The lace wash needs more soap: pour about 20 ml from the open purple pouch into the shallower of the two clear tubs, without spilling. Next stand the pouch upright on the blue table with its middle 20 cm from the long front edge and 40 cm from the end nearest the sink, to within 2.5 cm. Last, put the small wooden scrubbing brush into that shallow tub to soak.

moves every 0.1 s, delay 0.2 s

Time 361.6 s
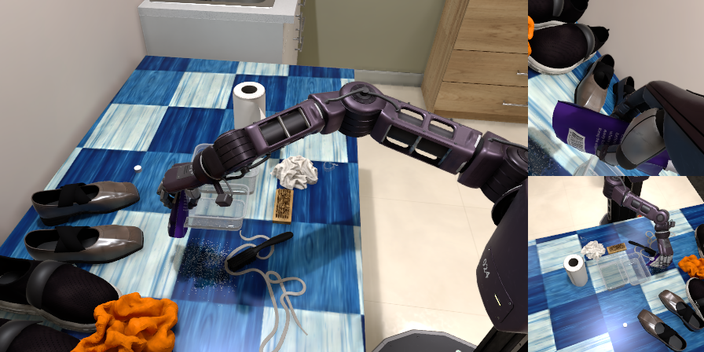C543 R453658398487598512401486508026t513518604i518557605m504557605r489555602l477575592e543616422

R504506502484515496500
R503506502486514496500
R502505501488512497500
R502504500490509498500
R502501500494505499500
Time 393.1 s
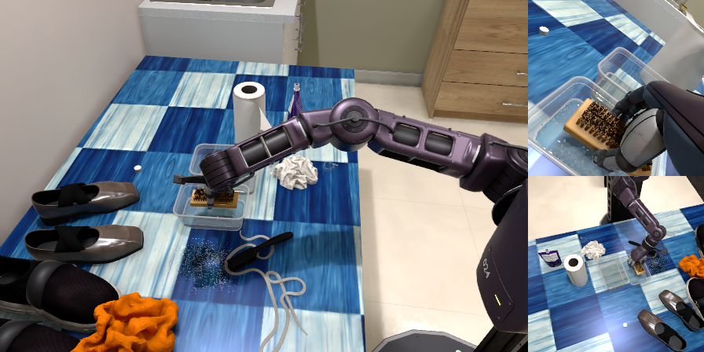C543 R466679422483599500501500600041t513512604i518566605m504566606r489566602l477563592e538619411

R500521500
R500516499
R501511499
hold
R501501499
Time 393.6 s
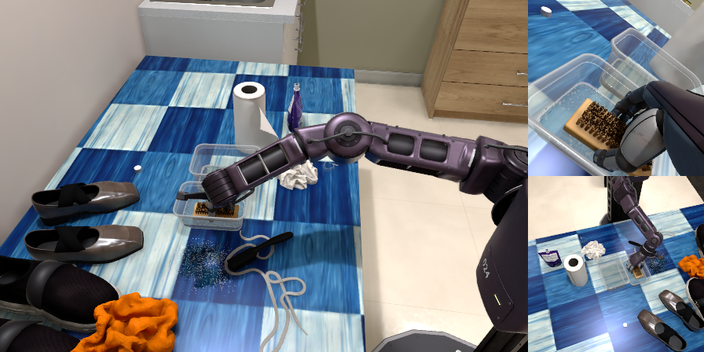C543 R465689422483599500501500600041t513512604i518566605m504566606r489566602l477563592e537625410

Rt501515498i499492499m500495499
hold
hold
hold
hold
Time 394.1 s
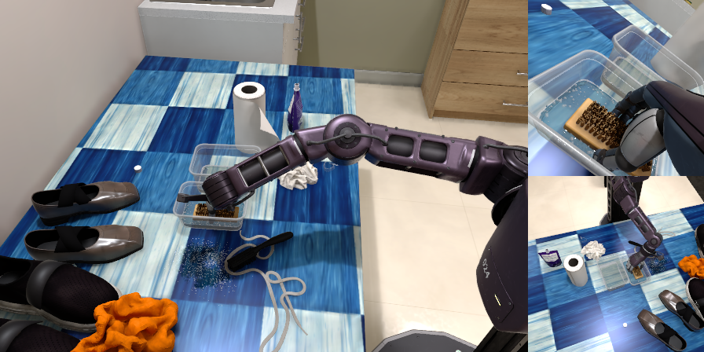C543 R466689422483599500501500600041t514512604i517566605m503566606r489566602l477563592e537626410

hold
hold
hold
hold
Rt500515498i500492499
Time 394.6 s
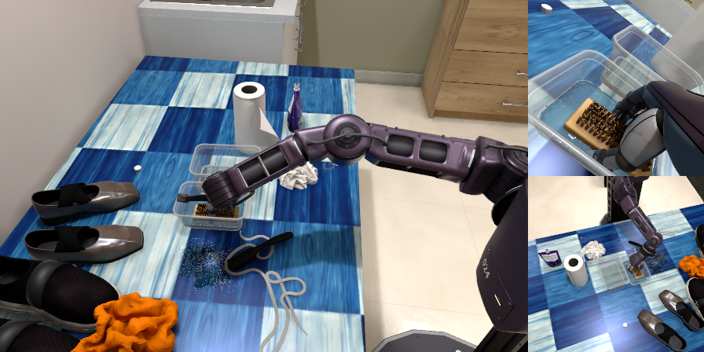C543 R466689422483599500501500600041t514512604i517566605m503566606r489566602l477563592e537626410

Rt500510499i500495499m500498499r501500500l500502500
Rt499501500i500501500m500502499r500503500l500507500
Rt499496500i500504500m500504500r500505500l500509500
Rt499496500i500504500m500504500
Rt499496500l500503500
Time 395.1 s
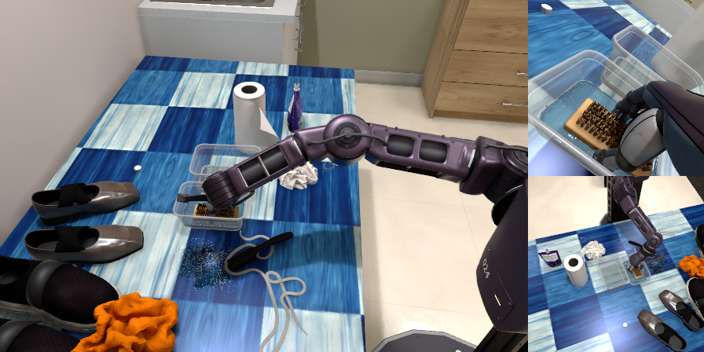C543 R466689422483599500501500600045t513511605i517569605m503569605r489569602l477570592e537625410

Rt499496500m500501500
hold
hold
hold
R501498499t500499500
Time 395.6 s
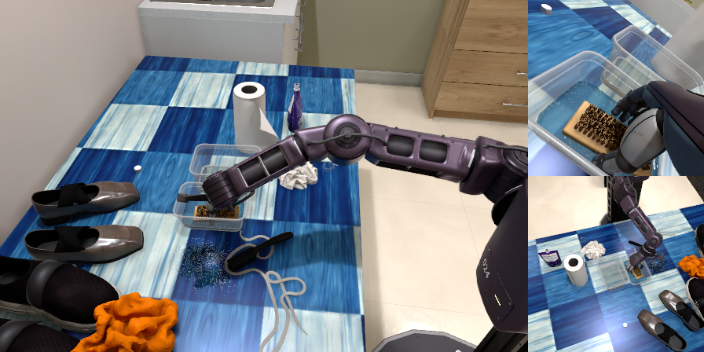C543 R466689422483599500501500600051t512507605i517571605m503571605r489571602l477573592e537625410

R501497499
R501493499t501500500
R501485499t501501500i500499500m500499500r500496500l500495500
R501474500t501507500i500496500m500498500r500495500l500494500
R502461500t500501500i500499500m500499500r500499500l500499500
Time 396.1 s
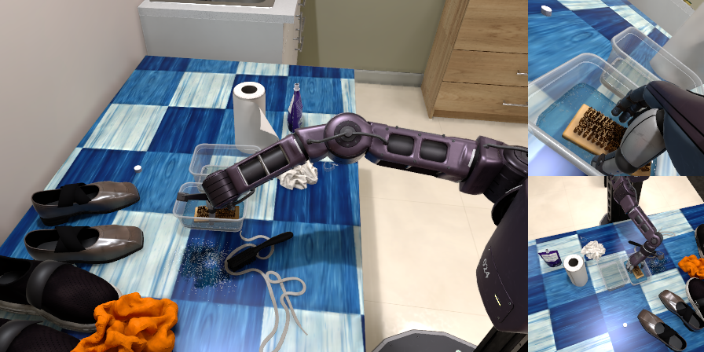C543 R466687422483599500501500600051t513507605i517571605m503571605r489570602l477571592e537624411

R504452499500499500500i500501500m500501500r500504500l500504500
R513448498500494500500e515458517
R524451497500489500500l500503500e524448524
R534457497500484500500e533446531
R537464497500483500500e536456532
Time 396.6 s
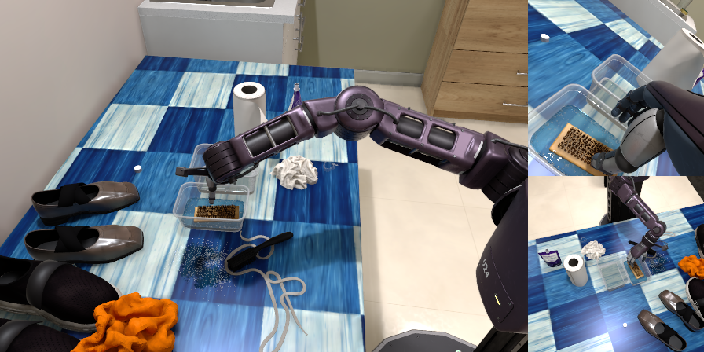C543 R470666421482598499494500600050t513508605i517570605m503571605r489571602l477573592e543607417

R535471497500483500500
R531475497500485499500
R525479497500488499500l500501499
R519483497500490499500
R512490498l500499500
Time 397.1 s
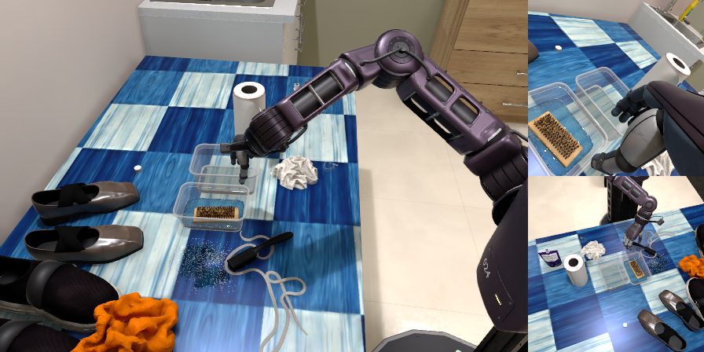C543 R485652420483598495469500595050t513508605i517570605m503571605r489571602l477573592e559591431

Rl500499500
R501499499500500500500
hold
hold
R501500499
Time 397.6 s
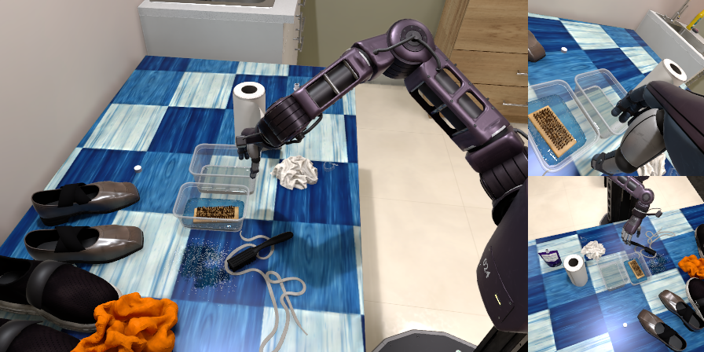C543 R488649420484598494464500593050t513508605i517570605m503571605r489571602l477573592e562590433

hold
hold
hold
hold
hold
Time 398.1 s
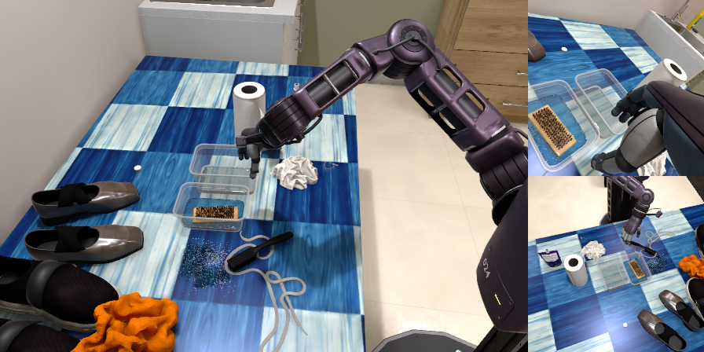C543 R488649420484598494464500593050t513508605i517570605m503571605r489571602l477573592e562590433

hold
hold
hold
hold
hold
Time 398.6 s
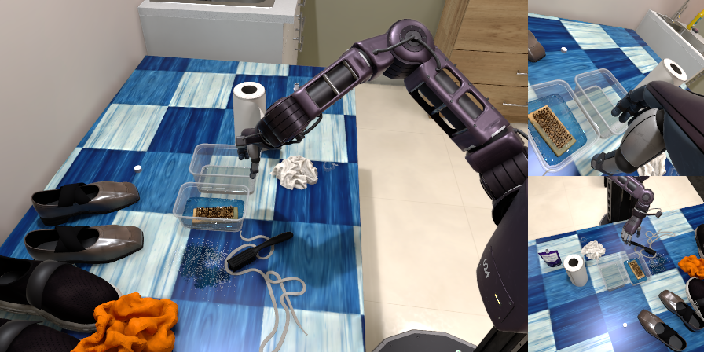C543 R488649420484598494464500593050t513508605i517570605m503571605r489571602l477573592e562590433

hold
hold
hold
hold
hold
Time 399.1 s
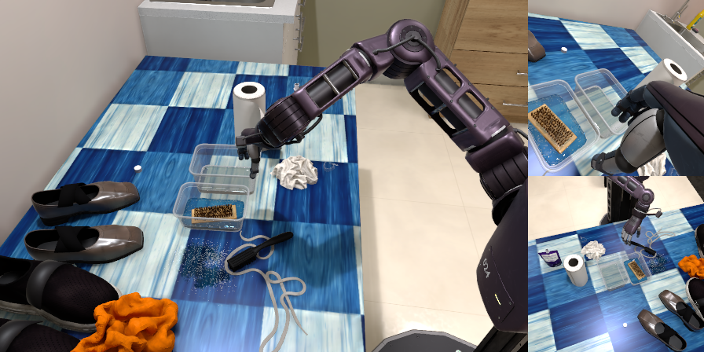C543 R488649420484598494464500593050t513508605i517570605m503571605r489571602l477573592e562590433

hold
hold
hold
hold
hold
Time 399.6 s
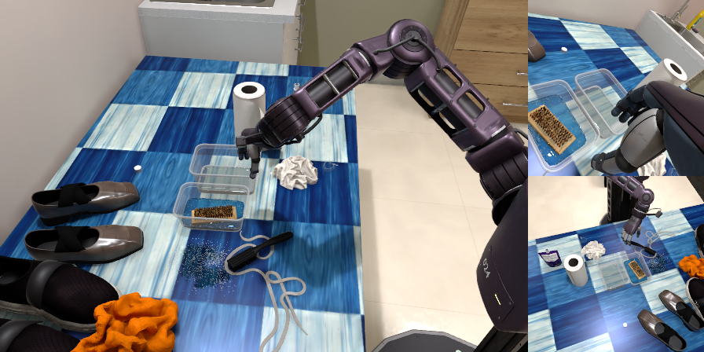C543 R488649420484598494464500593050t513508605i517570605m503571605r489571602l477573592e562590433

hold
hold
hold
hold
hold
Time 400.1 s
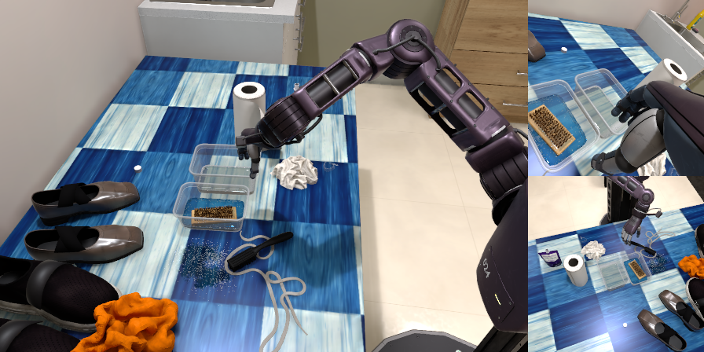C543 R488649420484598494464500593050t513508605i517570605m503571605r489571602l477573592e562590433

hold
hold
hold
hold
hold
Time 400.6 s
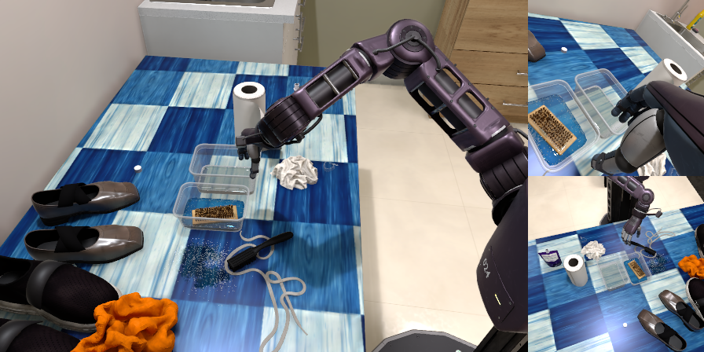C543 R488649420484598494464500593050t513508605i517570605m503571605r489571602l477573592e562590433

hold
hold
hold
hold
hold
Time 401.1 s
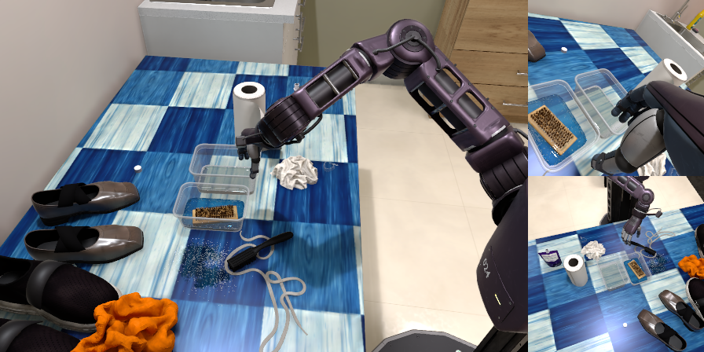C543 R488649420484598494464500593050t513508605i517570605m503571605r489571602l477573592e562590433

hold
hold
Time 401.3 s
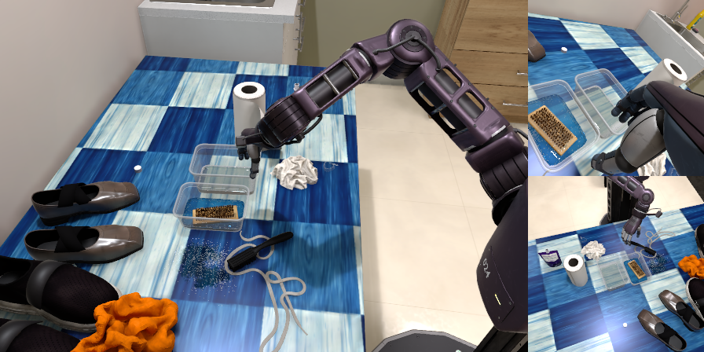C543 R488649420484598494464500593050t513508605i517570605m503571605r489571602l477573592e562590433

hold
hold
hold
hold
hold
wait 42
done
